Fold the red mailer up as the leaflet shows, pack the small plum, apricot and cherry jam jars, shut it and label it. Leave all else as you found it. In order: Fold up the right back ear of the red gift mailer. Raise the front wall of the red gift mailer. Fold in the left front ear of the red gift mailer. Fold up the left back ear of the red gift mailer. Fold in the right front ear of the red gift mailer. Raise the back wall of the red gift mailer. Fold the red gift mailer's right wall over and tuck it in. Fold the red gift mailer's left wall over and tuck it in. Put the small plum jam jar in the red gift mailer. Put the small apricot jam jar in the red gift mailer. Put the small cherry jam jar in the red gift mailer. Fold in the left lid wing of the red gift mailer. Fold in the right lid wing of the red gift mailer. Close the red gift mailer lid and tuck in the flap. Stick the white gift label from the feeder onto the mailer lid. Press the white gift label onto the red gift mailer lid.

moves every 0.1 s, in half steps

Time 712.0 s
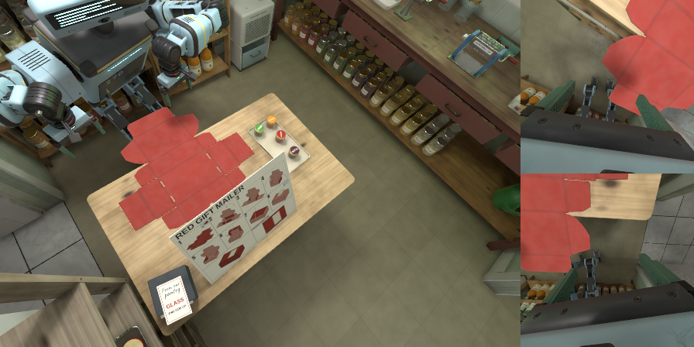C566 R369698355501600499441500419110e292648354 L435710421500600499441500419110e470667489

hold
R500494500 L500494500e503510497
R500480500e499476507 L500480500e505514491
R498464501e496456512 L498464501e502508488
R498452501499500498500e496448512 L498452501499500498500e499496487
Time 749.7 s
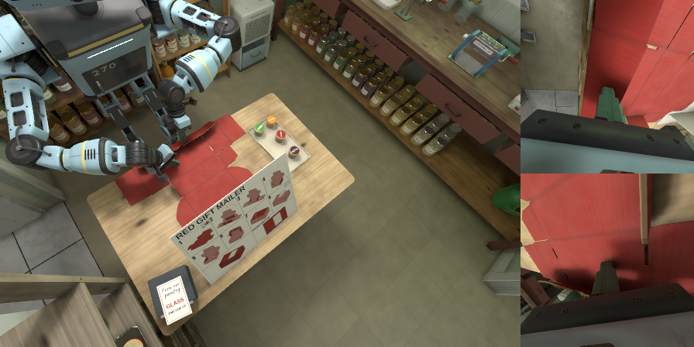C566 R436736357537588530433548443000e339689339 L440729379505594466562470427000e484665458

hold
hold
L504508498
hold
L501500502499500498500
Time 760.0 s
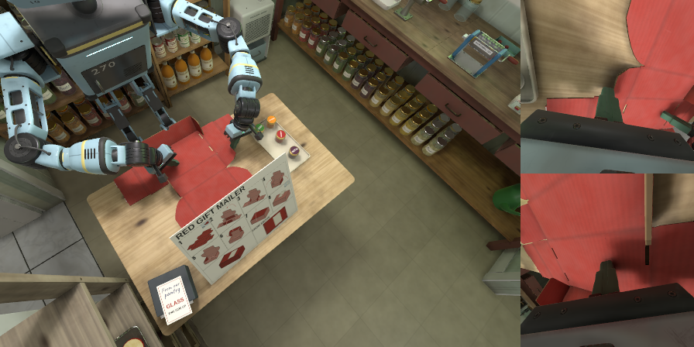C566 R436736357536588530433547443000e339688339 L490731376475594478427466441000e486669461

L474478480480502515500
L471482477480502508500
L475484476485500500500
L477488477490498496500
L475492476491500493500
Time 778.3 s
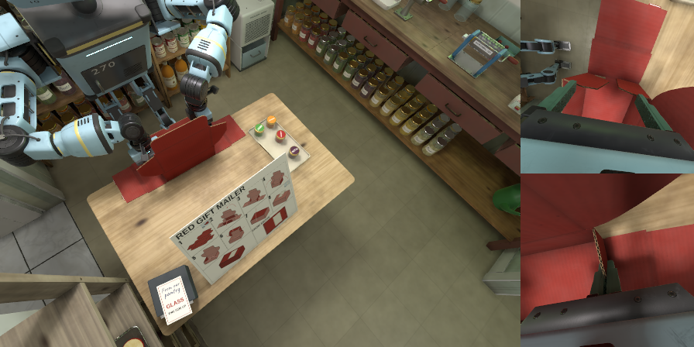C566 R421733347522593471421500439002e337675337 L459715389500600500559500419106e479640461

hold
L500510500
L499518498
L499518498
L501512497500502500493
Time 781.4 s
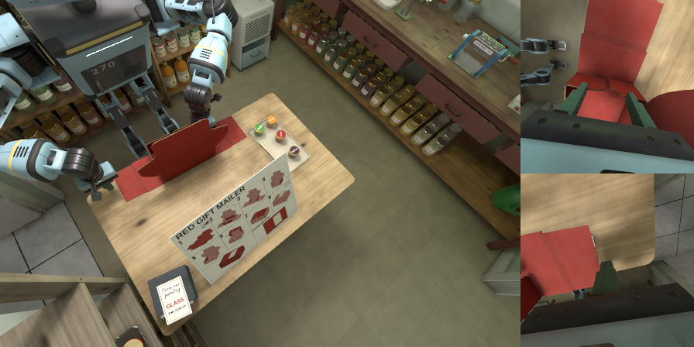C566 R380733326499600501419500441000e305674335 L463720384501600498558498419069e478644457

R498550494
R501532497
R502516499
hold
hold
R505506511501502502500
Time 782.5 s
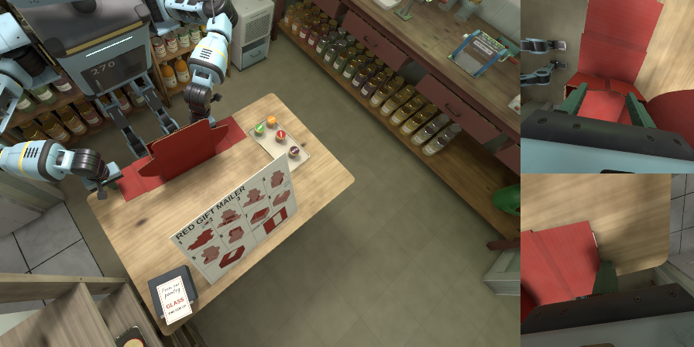C566 R381737330499600501418500443000e306677335 L463720384501600498558498419069e478644457

R512474504513500484500
R512472504518500475500
R512470504521500472500
R513468505522500469500e460498508
R516468508524502468500e458496509
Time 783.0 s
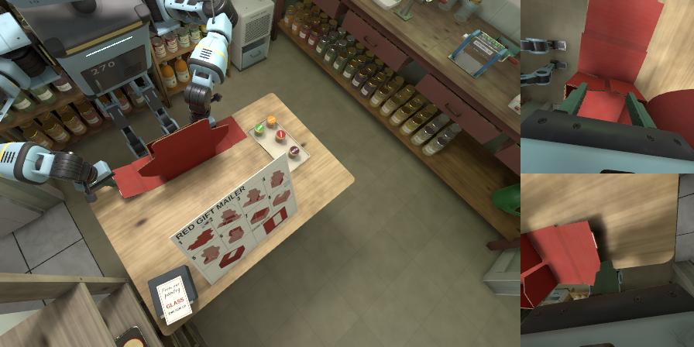C566 R383730331520597516420525445000e297677337 L463720384501600498559498419069e478644457

R519470509522502469500
R524472512522500469500
R530474516521500467500
R536482520520502470500
R537490521519502477500
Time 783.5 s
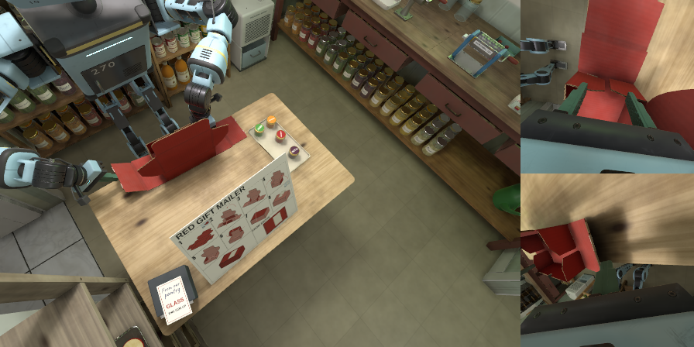C566 R387723334543584532430554452000e290679339 L463720384501600498559498419069e478644457

R525496513510502487500
R510500504
R504500500501500497500
hold
hold
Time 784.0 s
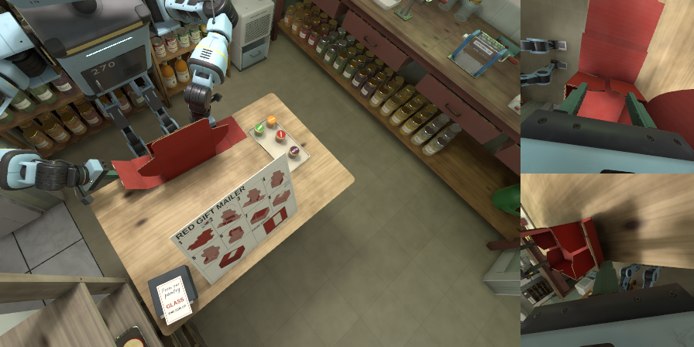C566 R391722336551578536435563457000e290680339 L463720384501600499558498419070e478644457

R515520509499500503500
R527538517498500505500
R523550514498500505500
R515550511499500503500
R513526510499500503500
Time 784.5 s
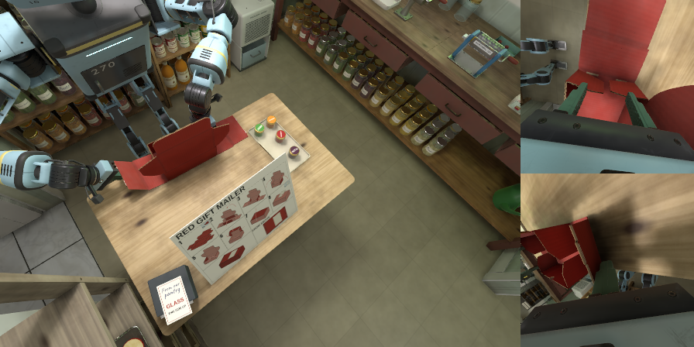C566 R395731339549580535433560456000e294683338 L463720384501600499559498419069e478644457

R513490505498500505518
R513474505495500509500
R514470507491500510532
R516470506490500513500
R518472508488498518528e539470490
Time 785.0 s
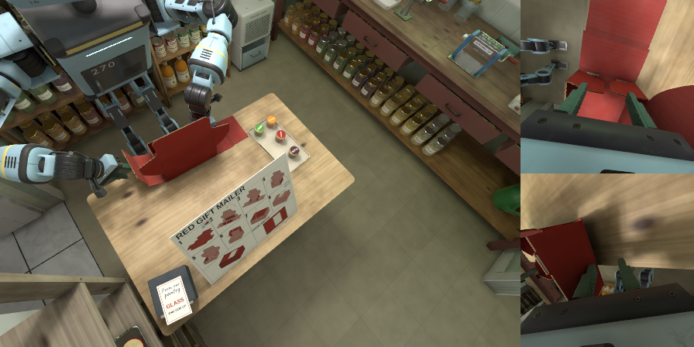C566 R398725341542586530429552452039e299680336 L463720384501600499559499419070e478644457

R522474510487498521500
R526476515486500519524
R531482517489500515500
R537488521493500514510
R544494527495500509500
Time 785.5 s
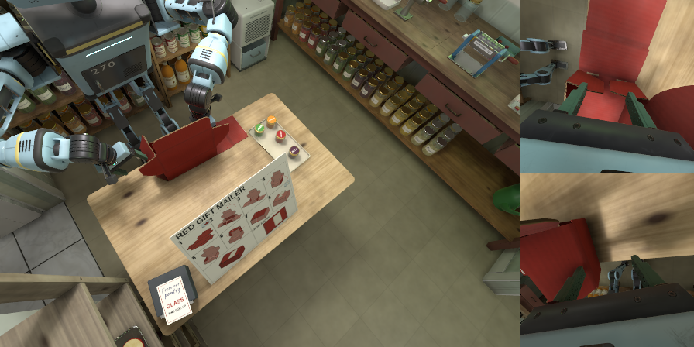C566 R404718345529593522423537447084e313673334 L463720384501600499559499419069e478644457

R550498531
R552496532500500500500
R547494530501500497500
R533496521
R514500507502500499500
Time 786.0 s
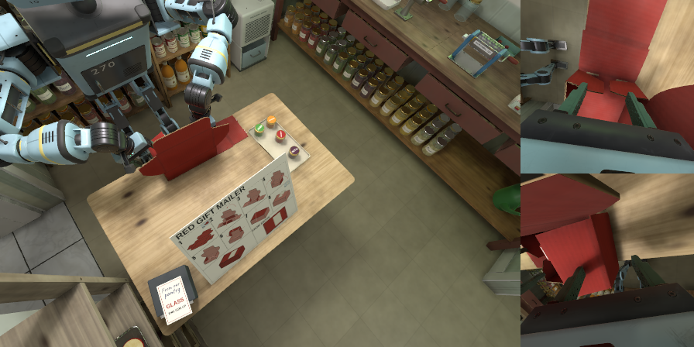C566 R416716353528594521422535447084e325673335 L463720384501600499559499419069e478644457

hold
hold
R522508510502500499497e516498502
R540514523502500499489e535500505
R535518522499498507500
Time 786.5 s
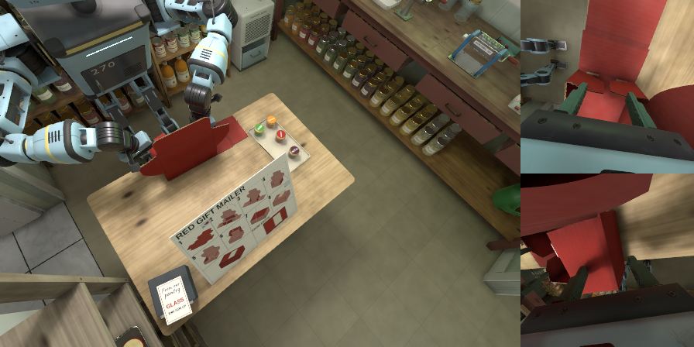C566 R420717356529593522423536448073e329673335 L463720384501600499559499419069e478644457

R520522516495498519492
R511522511492496527500
R506524508489496531494
R501528508492498532500
R499534509495498530490
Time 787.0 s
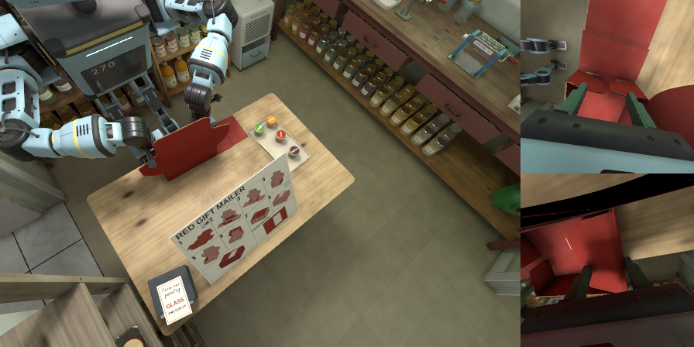C566 R423722359505599516418513445059e344670339 L463720384501600499558499419069e478644457

R496536506497498525500
R493538505500498520486
R487536501504498514500
R489532500508498508490 L500520500
R488526496509500505490
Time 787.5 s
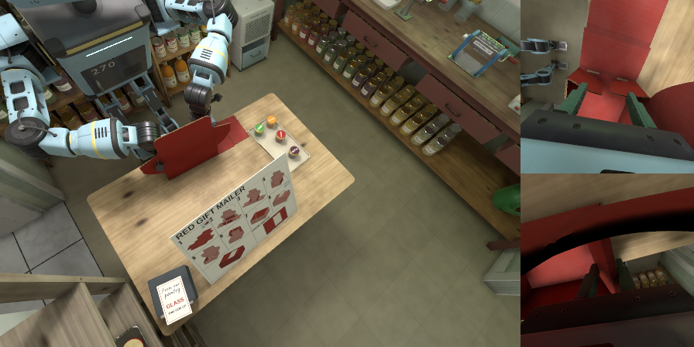C566 R420729359488598515417499444028e350672342 L463720384501600499558499419070e478644457

R490520498506500504503
R492522497
R495530498
R497528497501500502500
R496522495
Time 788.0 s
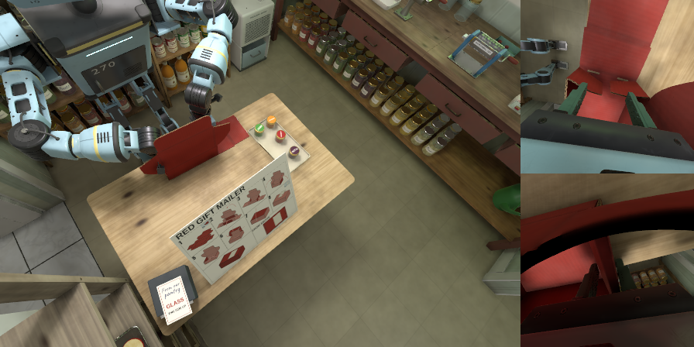C566 R419734360488598518418500443032e350675342 L463720384500600499558499419070e478644457

R495516493499500503495
R492512492
hold
hold
R489512489498500505490
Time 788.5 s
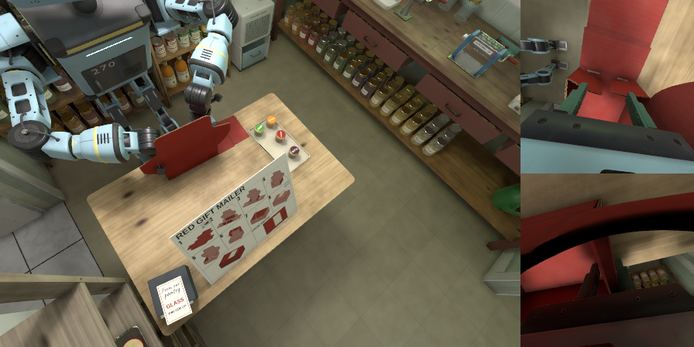C566 R419734360489598519418501443029e349676341 L463720384500600499558499419070e478644457

R483512485498500505490
R483512485498500505490
R486512488496500506490
R492514490498500505492
R492512492498500505493
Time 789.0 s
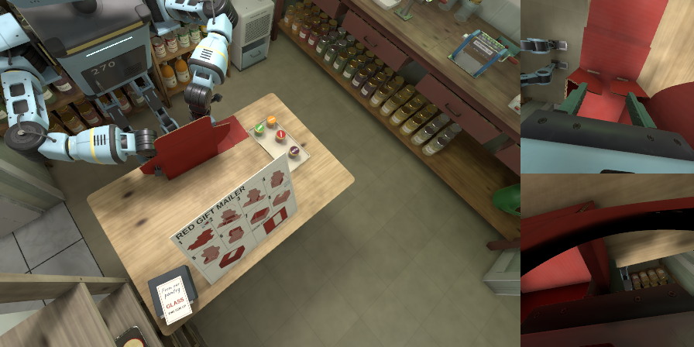C566 R417734358488597519418501443009e348676341 L463720384500600499558499419070e478644457

R495512493497500503495
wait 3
R496510495
R496506495
R496504495
hold
hold
R498506494502498504509
R498506494505498507500
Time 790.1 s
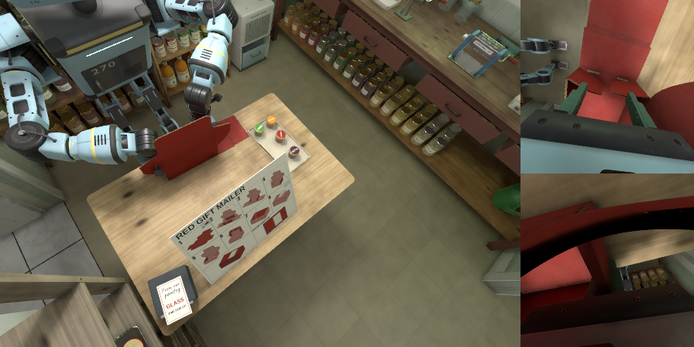C566 R417734358488597519417500444009e348676341 L463720384500600499559499419070e478644457

R496508495511500511500
R498508494514500514500
R498512494514498514500
R498516494513498510500
R498520494509500507500
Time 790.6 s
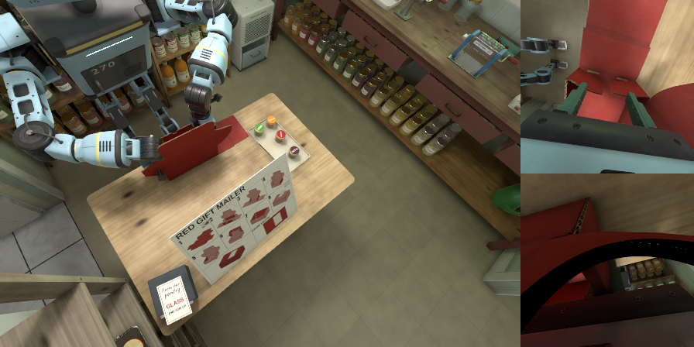C566 R417735358481594528418500443010e351678343 L463720384501600499559499419070e478644457

R498526494
R498532494
R498534494
R496534495
hold
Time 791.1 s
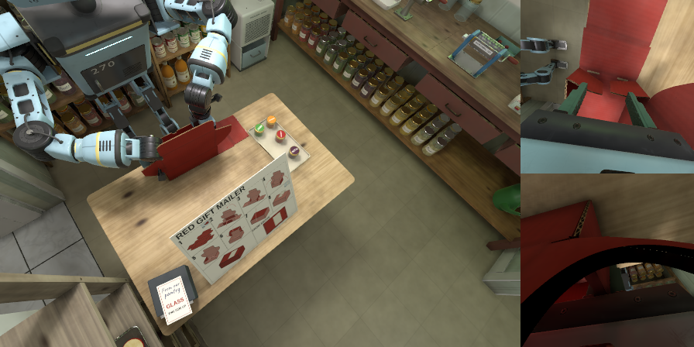C566 R417736358482595526418500443010e351678342 L463720384500600499559499419070e478645457

hold
hold
R496518500508500508490 L503490501e497488503
R496508502504500505500 L506466504503506501490e495474509
R496504502503500503500 L519454514500524500500e507478527
